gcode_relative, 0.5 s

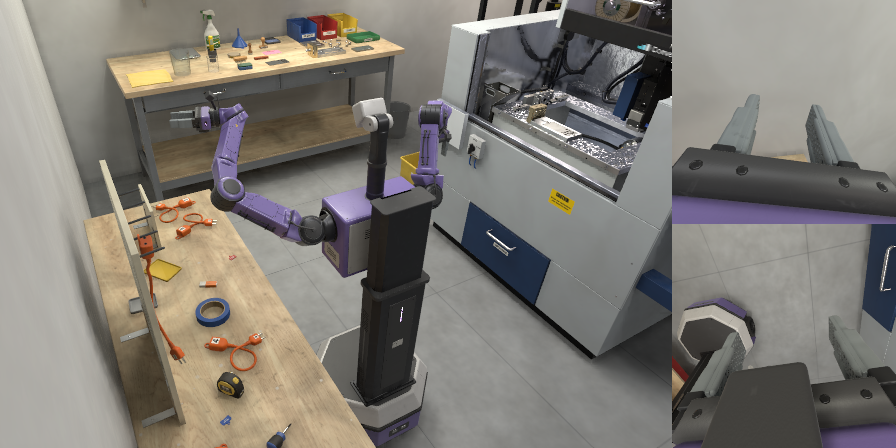R 419 -569 168, 0 0 -100, 0 -100 0, 94. L 537 531 513, 29 96 0, 96 -29 0, 52. Base. Camera -1132 818 1240, 71 -40 -59, -48 -88 2

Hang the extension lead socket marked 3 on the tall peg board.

M100 (base) 43.4 -0.2 -0.5
